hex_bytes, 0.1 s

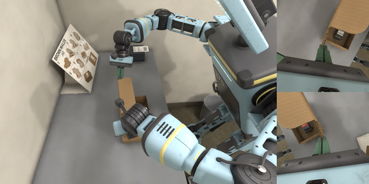R -97 617 694, -10 90 -42, -99 -4 14, 2. L -53 616 383, -21 90 38, 93 7 36, 2. Base. Camera 801, 0 72 70, 100 0 0

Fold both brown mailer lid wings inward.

7F57A180273C81892AFFF7FC84680589E80F6D9FFF800800800
